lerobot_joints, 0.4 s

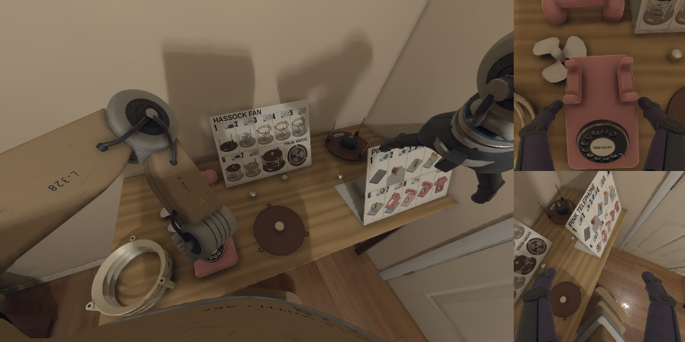R joints 155 18 -114 137 -77 28 -31, 323 -272 1220, 37 -37 -85, -71 -71 0, 126, tips 0 -74 146, 0 74 147. L joints 90 -10 -139 120 -76 -36 -19, 316 191 884, 45 21 -87, 42 -91 0, 115, tips 0 67 145, 0 -64 147. Torso joints 594. Base. Camera 93 6 1459, 64 6 -77, 9 -100 0
{"right_j1.pos": 155.2, "right_j2.pos": 17.6, "right_j3.pos": -113.7, "right_j4.pos": 137.2, "right_j5.pos": -77.0, "right_j6.pos": 28.2, "right_j7.pos": -31.1, "right_grip.pos": 100, "right_thumb_x.pos": 0.0, "right_thumb_y.pos": -74.4, "right_thumb_z.pos": 146.1, "right_index_x.pos": 0.0, "right_index_y.pos": 73.8, "right_index_z.pos": 146.7, "left_j1.pos": 90.1, "left_j2.pos": -10.3, "left_j3.pos": -138.5, "left_j4.pos": 119.7, "left_j5.pos": -75.8, "left_j6.pos": -35.8, "left_j7.pos": -19.5, "left_grip.pos": 91, "left_thumb_x.pos": 0.0, "left_thumb_y.pos": 67.2, "left_thumb_z.pos": 145.4, "left_index_x.pos": 0.0, "left_index_y.pos": -64.3, "left_index_z.pos": 146.7, "t1.pos": 593.9, "forward.pos": 0.0, "left.pos": 0.0, "turn_left.pos": 0.0}

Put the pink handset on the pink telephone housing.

{"right_j1.pos": 155.1, "right_j2.pos": 17.6, "right_j3.pos": -113.7, "right_j4.pos": 137.2, "right_j5.pos": -77.0, "right_j6.pos": 28.1, "right_j7.pos": -31.1, "right_grip.pos": 100, "right_thumb_x.pos": 0.0, "right_thumb_y.pos": -74.4, "right_thumb_z.pos": 146.1, "right_index_x.pos": 0.0, "right_index_y.pos": 73.6, "right_index_z.pos": 146.8, "left_j1.pos": 91.1, "left_j2.pos": -10.3, "left_j3.pos": -137.8, "left_j4.pos": 120.9, "left_j5.pos": -76.2, "left_j6.pos": -35.1, "left_j7.pos": -18.8, "left_grip.pos": 93, "left_thumb_x.pos": 0.0, "left_thumb_y.pos": 68.6, "left_thumb_z.pos": 145.9, "left_index_x.pos": 0.0, "left_index_y.pos": -66.8, "left_index_z.pos": 146.7, "t1.pos": 594.1, "forward.pos": 0.0, "left.pos": 0.1, "turn_left.pos": 0.0}
